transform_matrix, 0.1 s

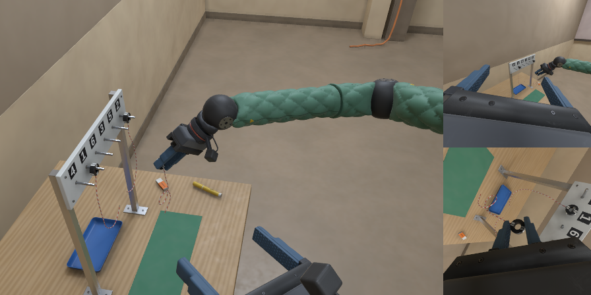R 958 -298 370, 65 35 -67, 30 70 65, 29. L 682 143 669, 80 -60 -7, -60 -76 -26, 110. Camera 617 432 1077, 19 -75 -63, -97 -25 0
right matrix: -0.698 0.302 0.649 0.958 0.627 0.696 0.350 -0.298 -0.346 0.652 -0.675 0.370; gripper: 0.029
left matrix: -0.101 -0.597 0.796 0.682 -0.249 -0.759 -0.601 0.143 0.963 -0.259 -0.072 0.669; gripper: 0.110

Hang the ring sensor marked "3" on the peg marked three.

right matrix: -0.737 0.097 0.669 0.995 0.405 0.856 0.322 -0.296 -0.541 0.508 -0.670 0.406; gripper: 0.023
left matrix: -0.102 -0.597 0.796 0.682 -0.249 -0.759 -0.601 0.143 0.963 -0.260 -0.071 0.669
